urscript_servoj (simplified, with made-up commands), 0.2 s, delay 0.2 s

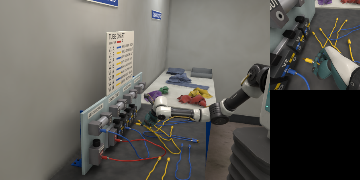R joints 10 39 80 9 -72 127, 472 -590 907, 62 3 -78, -35 -88 -32, 0, tips 17 42 107, 19 58 108, 7 45 62, -10 43 55, -22 42 51. Torso joints 425. Base. Camera 633 764 1510, -8 -96 -26, -100 7 3
servoj([0.1718, 0.6807, 1.4008, 0.1514, -1.2553, 2.2130])
rq_move(255)
set_thumb([0.017, 0.042, 0.107])
set_index([0.019, 0.058, 0.108])
set_middle([0.007, 0.045, 0.062])
set_ring([-0.010, 0.043, 0.055])
set_little([-0.022, 0.042, 0.051])
set_torso([0.425])
set_base([0.000, 0.000, 0.0000])

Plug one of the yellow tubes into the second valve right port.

servoj([0.2491, 0.6393, 1.2877, 0.1455, -1.1699, 2.1330])
rq_move(254)
set_thumb([0.022, 0.066, 0.088])
set_index([0.023, 0.036, 0.092])
set_ring([-0.010, 0.042, 0.056])
set_little([-0.021, 0.041, 0.051])
